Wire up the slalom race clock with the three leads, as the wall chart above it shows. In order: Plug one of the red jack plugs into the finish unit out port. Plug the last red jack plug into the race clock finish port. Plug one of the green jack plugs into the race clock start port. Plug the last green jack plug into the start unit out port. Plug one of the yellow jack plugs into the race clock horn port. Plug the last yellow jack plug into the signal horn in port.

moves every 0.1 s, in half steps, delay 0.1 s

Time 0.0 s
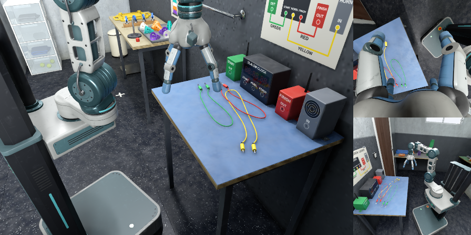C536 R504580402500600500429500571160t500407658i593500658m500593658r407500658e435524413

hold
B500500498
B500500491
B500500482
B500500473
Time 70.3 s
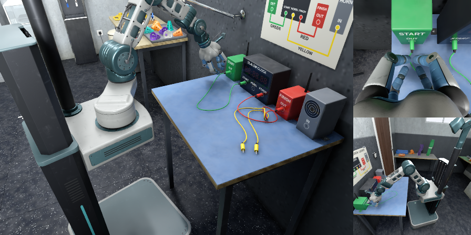C536 R546636540547586519470536412024t500483658i516500657m500527658r473500658e469537492

R500500500
hold
R502502500
R510512502
R518522506
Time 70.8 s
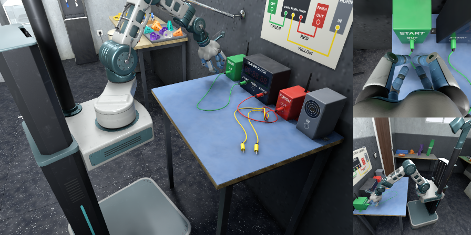C536 R546636540546587519470536412024t500483658i516500657m500527658r473500658e470538493

R522530508
R522530510
R514528508
R510526506
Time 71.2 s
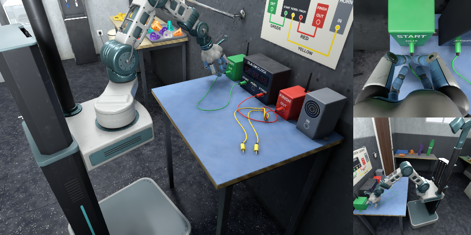C536 R550643542546587519470535412024t500483658i516500657m500527658r473500658e475542496

R508520502
R508512502
R508506502
R512502504
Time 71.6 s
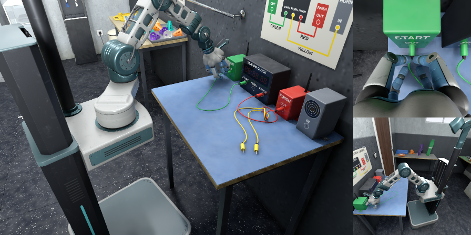C536 R552646542546587519470535412024t500484658i516500657m500527658r473500658e478544497

R514500504
R514500504
R520500504i501500501
R522500506t500498501i502500501
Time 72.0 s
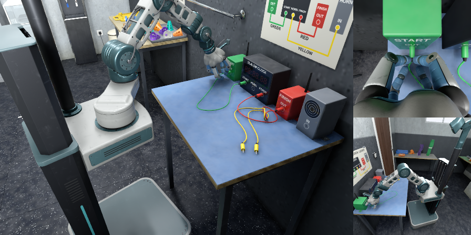C536 R553647543546587519470535411023t500484657i515500657m500527658r473500658e479544498

R524502506t500499501i501500501
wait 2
R524500506
R524496506
R524494506
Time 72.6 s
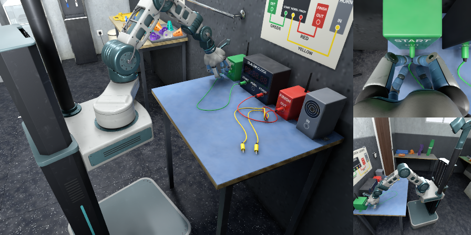C536 R553647543545587519470535411023t500485657i515500657m500527658r473500658e479545498

R524496506
R524498506
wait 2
R516498502
R508498498
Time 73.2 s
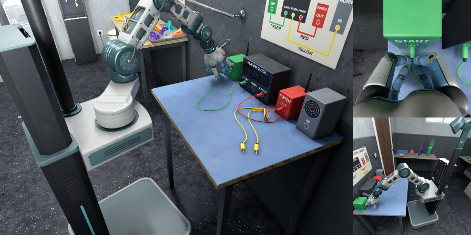C536 R553646543545587518470534411023t500485657i515500657m500527658r473500658e479544498

R500496496
R492490494
R480472490
R470458488
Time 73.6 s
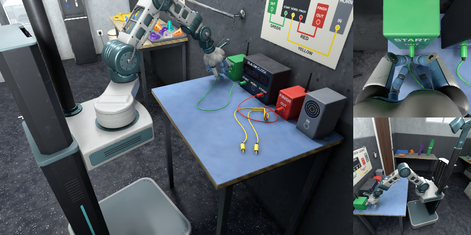C536 R552645542546587519470536412024t500483658i516500658m500527658r473500658e477543497

R470456490
R480466492
R488480496
hold
